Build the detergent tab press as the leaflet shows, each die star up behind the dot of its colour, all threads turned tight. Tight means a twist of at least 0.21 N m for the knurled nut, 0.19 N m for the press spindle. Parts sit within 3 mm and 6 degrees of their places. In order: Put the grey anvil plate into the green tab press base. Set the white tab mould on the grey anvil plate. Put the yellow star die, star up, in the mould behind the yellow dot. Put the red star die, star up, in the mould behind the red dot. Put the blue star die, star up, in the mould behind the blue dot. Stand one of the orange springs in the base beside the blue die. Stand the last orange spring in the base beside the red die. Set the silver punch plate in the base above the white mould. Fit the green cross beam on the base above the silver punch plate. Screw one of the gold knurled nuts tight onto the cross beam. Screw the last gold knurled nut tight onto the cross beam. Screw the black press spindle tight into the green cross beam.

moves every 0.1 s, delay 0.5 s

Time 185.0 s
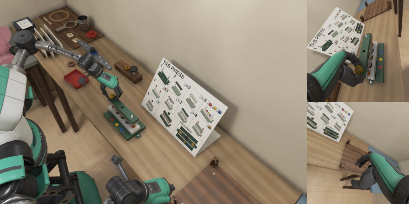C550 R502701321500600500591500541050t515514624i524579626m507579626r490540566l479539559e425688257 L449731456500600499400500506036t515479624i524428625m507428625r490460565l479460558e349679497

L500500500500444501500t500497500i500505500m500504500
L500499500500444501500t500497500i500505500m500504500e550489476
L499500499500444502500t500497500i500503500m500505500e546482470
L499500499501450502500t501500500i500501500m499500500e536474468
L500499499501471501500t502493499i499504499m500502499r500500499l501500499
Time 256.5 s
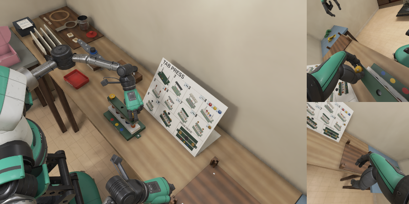C550 R502701321500600500591500541050t515514624i524579626m507579626r490540566l479539559e425688257 L476731425500600499467501594018t521469624i524437625m505435625r490457556l478458551e394689481

hold
L505499501
Lt494482493i499505499m500511496
Lt496494498i500502500m500504499
Lt500501500i500499500m500499500
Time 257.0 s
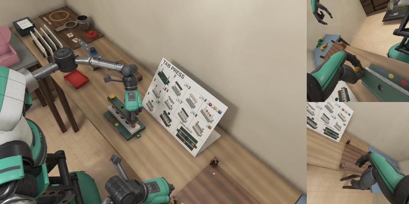C550 R502701321500600500591500541050t515514624i524579626m507579626r490540566l479539559e425688257 L475732425500600500488500599015t520467624i524440623m506434625r490457556l478458551e398690477

Lt498501500
Lt497501500i500498500m500498500
Lt496501500i500498500m500497500
Lt495505500i500495500m500494500r500501501l500501501
Lt494507500i499492501m500496500r500501502l500500503
Lt493508500i499491501r500502506l500501504
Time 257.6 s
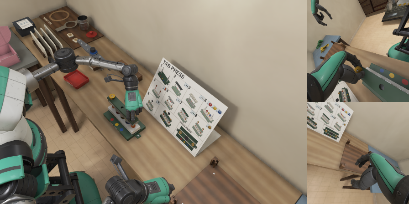C550 R502701321500600500591500541050t515514624i524579626m507579626r490540566l479539559e425688257 L476731425500600499488501599019t524469624i524439624m507433626r490457556l478458551e399690477

Lt496504500i500496501r500501504
Lt499501500r500503504l501502505
Lt500499500r500502503l501502503
Lr500501503l501501503
hold
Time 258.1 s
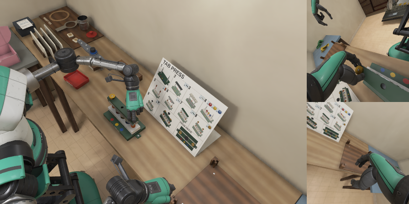C550 R502701321500600500591500541050t515514624i524579626m507579626r490540566l479539559e425688257 L476731425500600500488500599033t518477624i524430625m507428626r490458557l478459553e399690477

Lr500500502l500500501
Lr500499502l500500501
hold
hold
hold
